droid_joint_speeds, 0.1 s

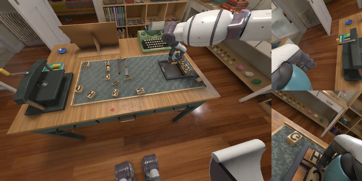R joints 128 54 -116 94 67 -96 136, 749 -465 70, 0 0 -100, -7 -100 0, 28, tips 22 25 153, 22 90 155, 9 56 79. L joints 146 115 -74 137 83 -99 44, 370 563 395, 0 0 -100, -88 -48 0, 119, tips 22 14 152, 30 -130 154, 6 -130 154. Torso joints 383. Base. Camera 221 -16 559, 53 -12 -84, -23 -97 0

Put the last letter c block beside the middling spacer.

[-0.12, -0.03, 0.01, -0.04, -0.05, 0.07, 0.05, 0.90, 0.000, 0.000, 0.000, 0.000, 0.000, 0.000, 0.000, 0.000, 0.000, 0.00, 0.00, 0.00, 0.00, 0.00, 0.00, 0.00, 0.00, 0.000, 0.000, 0.000, 0.000, 0.000, 0.000, 0.000, 0.000, 0.000, 0.000, 0.000, 0.000, 0.00]
